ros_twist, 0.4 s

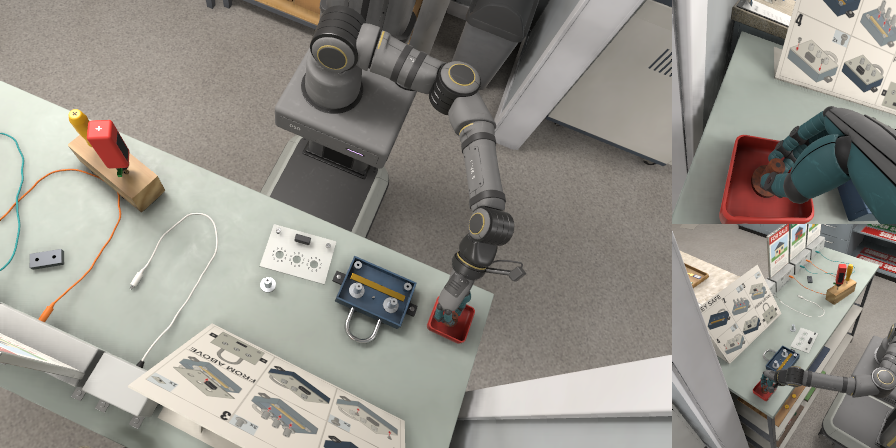R 467 441 35, 18 33 -93, 88 -47 0, 10, tips 12 24 104, 18 47 106, 3 46 106. Base. Camera 779 216 990, -39 -7 -92, -39 92 9

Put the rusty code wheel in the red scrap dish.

twist: {linear: {x: 0.000, y: 0.000, z: 0.000}, angular: {x: 0.00, y: 0.00, z: 0.00}}
gripper: {position: 0.017}
thumb: {thumb_x: 0.001, thumb_y: -0.014, thumb_z: 0.002}
index: {index_x: 0.000, index_y: 0.014, index_z: 0.001}
middle: {middle_x: -0.001, middle_y: 0.015, middle_z: 0.002}
cmd_vel: {linear: {x: 0.000, y: 0.000}, angular: {z: 0.000}}
